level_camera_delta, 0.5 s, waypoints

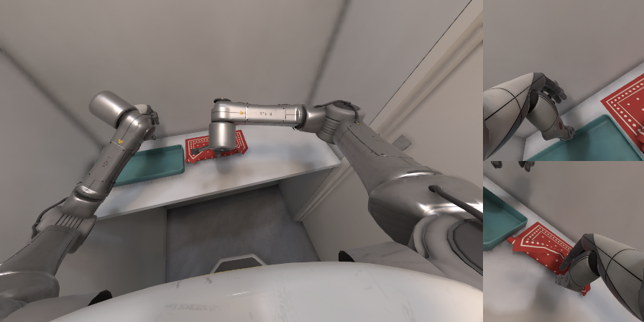R -99 526 438, -1 100 5, -24 -5 97, 4, tips 16 36 134, 17 65 135, 7 47 80, -11 44 71. L -352 446 496, -3 99 13, 24 14 -96, 61, tips 12 -12 134, 25 -89 136, 7 -90 135, -11 -90 131. Camera 598, 0 80 60, 100 0 0

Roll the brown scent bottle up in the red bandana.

R496521517499500500501t500499500i500500501m500500500r500500500 L500500500500500500499t500501500i500499500m500500500r500500500
